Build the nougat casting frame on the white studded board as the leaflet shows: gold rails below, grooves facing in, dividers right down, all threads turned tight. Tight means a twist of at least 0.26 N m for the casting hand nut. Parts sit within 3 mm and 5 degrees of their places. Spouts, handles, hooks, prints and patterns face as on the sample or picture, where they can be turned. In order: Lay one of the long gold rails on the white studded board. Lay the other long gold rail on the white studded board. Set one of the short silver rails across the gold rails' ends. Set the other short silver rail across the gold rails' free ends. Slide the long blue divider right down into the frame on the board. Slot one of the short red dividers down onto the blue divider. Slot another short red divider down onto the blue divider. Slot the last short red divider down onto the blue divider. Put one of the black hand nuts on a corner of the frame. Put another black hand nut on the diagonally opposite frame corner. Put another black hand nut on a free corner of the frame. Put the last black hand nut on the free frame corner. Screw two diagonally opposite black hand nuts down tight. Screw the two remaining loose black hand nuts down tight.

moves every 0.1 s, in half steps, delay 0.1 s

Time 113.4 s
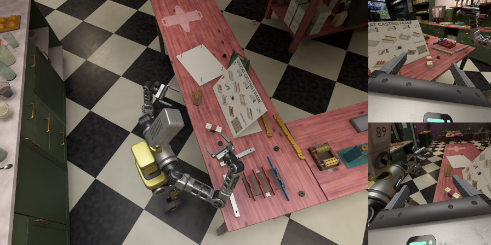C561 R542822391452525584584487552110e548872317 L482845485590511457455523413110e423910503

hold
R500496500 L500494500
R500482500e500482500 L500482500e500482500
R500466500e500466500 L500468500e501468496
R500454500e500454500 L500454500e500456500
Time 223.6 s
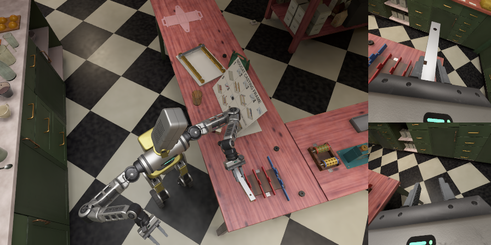C561 R469840260562553442432500427046e368837295 L578840336533553422408500461028e578837444

B505500525
B510500538
R504502500 L502498501 B514501549
L501498503 B516501558
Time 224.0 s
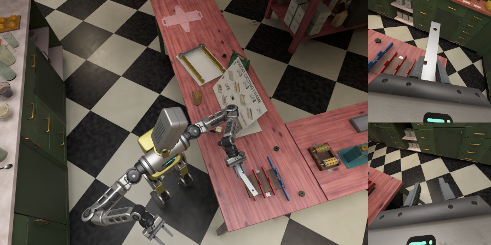C561 R481840260567553448438500421046e380837283 L583840345540553425412500453028e574837454

R502500501 L501498503500498500500 B518501566
B519501572
L500498500 B520501576
B521501577
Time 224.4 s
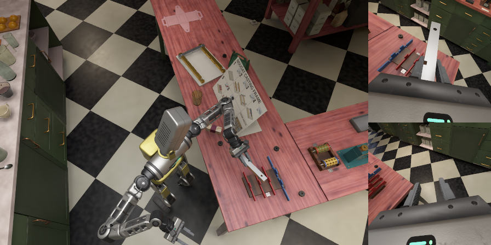C561 R513840261576553462456500410046e410838263 L595840365555553435423500436028e564837470

B521501577
B520502574
B518502569
B516501561
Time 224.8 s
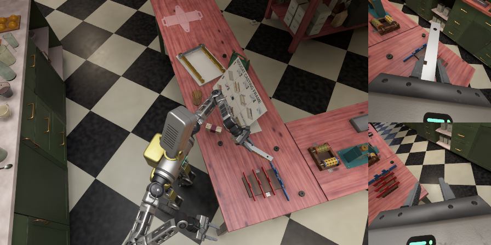C561 R546840270582553480477500403046e445838249 L603840390568553449440500420028e549837485

B514500552
B511500542
B508500531
R497498499 L499498498 B505500519
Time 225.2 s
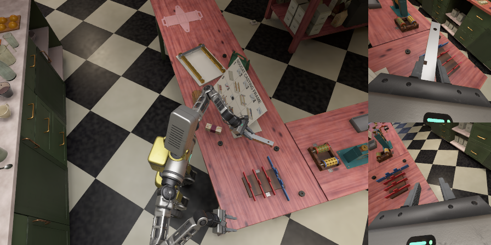C561 R567840280584553493491500400046e467838244 L605840407574553459452500412028e539837492

hold
L498496497500502500500
hold
R497500499
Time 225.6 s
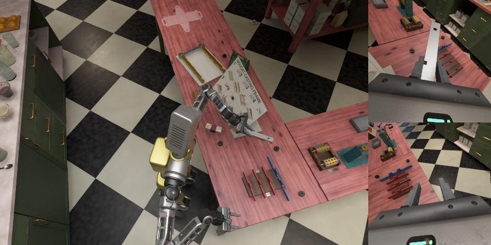C561 R569840281585553495494500400046e469837244 L605840409575553460453500412028e538837493

hold
hold
L505484509500500500500
L513468518501500502500
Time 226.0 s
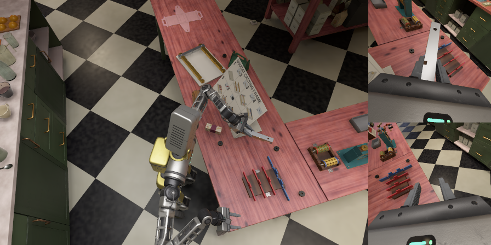C561 R569840281585553495494500400046e468837244 L605840409575553460453500412028e538837493

L525448529502500503500
L533434539502500503500
L538420547502500503500
L538416552503498505500
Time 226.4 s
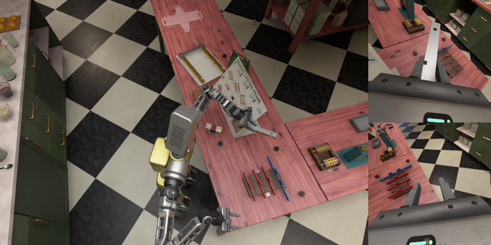C561 R569840281585553495494500400046e469837244 L611828416573556461453500412028e544838490

L538416559503496505500
L533420566502494503500
L524428579501490502500
L517436590501486502500
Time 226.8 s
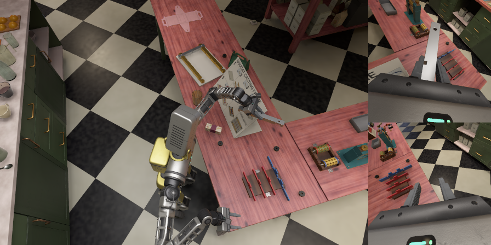C561 R569840281585553494494500400046e469837244 L618811430572560464455499410028e552834484

L506450599500482500500
L495464604501478497500
L483478611500474496500
L474490612500474496500
